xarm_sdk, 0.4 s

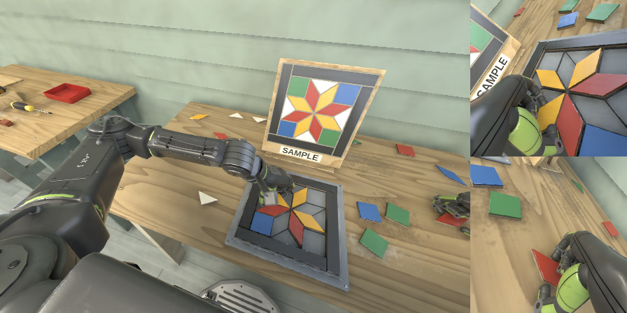R 479 -462 -4, -7 8 -99, 74 67 0, 26, tips 16 19 106, 16 75 107, 7 44 74, -10 41 66, -21 39 60. L 382 0 8, -8 -8 -99, -68 73 0, 19, tips 17 -23 106, 17 -69 108, 6 -45 63, -10 -42 56, -22 -41 51. Base. Camera 96 25 476, 64 23 -73, 33 -94 0
right.set_servo_cartesian([479.2, -462.3, -4.4, 179.8, -6.4, 132.1])
right.set_gripper_position(229)
right.move_thumb(16.0, 18.7, 106.1)
right.move_index(16.3, 75.3, 107.3)
right.move_middle(6.6, 43.8, 73.9)
right.move_ring(-9.8, 40.6, 66.0)
right.move_little(-20.9, 39.5, 59.7)
left.set_servo_cartesian([382.1, -0.4, 7.6, -179.8, -6.4, -137.0])
left.set_gripper_position(166)
left.move_thumb(17.3, -23.2, 106.4)
left.move_index(16.9, -69.2, 107.9)
left.move_middle(6.5, -44.7, 63.1)
left.move_ring(-10.4, -42.4, 55.9)
left.move_little(-21.9, -41.5, 50.8)
base.move(0.0, 0.0, 0.0)

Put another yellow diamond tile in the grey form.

right.set_servo_cartesian([479.9, -462.4, -1.0, 179.9, -6.5, 132.9])
right.set_gripper_position(172)
right.move_thumb(17.0, 22.7, 106.2)
right.move_index(17.2, 70.3, 107.3)
right.move_middle(6.6, 43.9, 73.4)
right.move_ring(-9.8, 40.7, 66.2)
right.move_little(-21.4, 39.4, 60.0)
left.set_servo_cartesian([382.9, -0.4, 6.5, -179.9, -6.4, -137.0])
left.set_gripper_position(181)
left.move_thumb(17.3, -20.7, 106.4)
left.move_index(17.0, -71.2, 107.9)
left.move_middle(6.5, -44.7, 63.0)
left.move_ring(-10.6, -42.7, 55.7)
left.move_little(-21.5, -41.5, 50.8)
base.move(0.0, 0.1, 0.0)
